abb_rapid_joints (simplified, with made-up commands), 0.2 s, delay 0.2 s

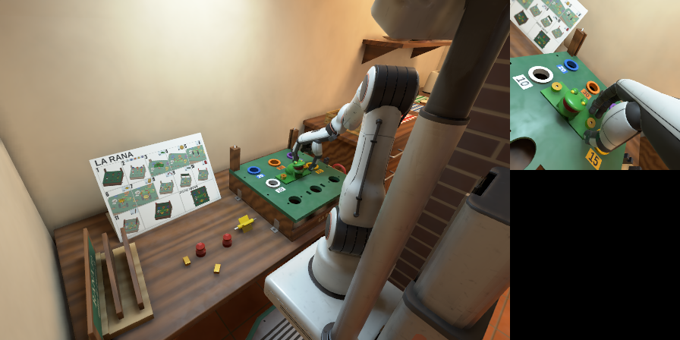R joints 52 6 116 31 60 -111, 463 -295 143, 3 0 -100, 97 26 2, 40, tips 21 36 177, 33 97 178, 9 97 178, -14 57 94, -30 55 85. Torso joints 386. Base. Camera -142 527 705, 64 -56 -52, -63 -77 5
MoveAbsJ [52.0,5.7,116.2,30.8,60.0,-111.4], v10, fine, tool0;
g_MoveTo 40.5;
Set_thumb [21.2,35.5,176.8];
Set_index [33.5,97.4,178.3];
Set_middle [9.1,97.2,178.2];
Set_ring [-14.2,57.4,93.6];
Set_little [-30.1,55.2,84.8];
Set_torso [385.8];
Set_base [0.0,0.0,0.0];

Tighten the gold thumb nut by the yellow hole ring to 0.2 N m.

MoveAbsJ [51.8,8.0,113.2,26.4,66.1,-117.0], v100, fine, tool0;
Set_thumb [20.7,36.2,176.7];
Set_ring [-14.3,57.5,92.8];
Set_little [-29.7,55.1,84.9];
Set_base [0.1,0.1,0.0];
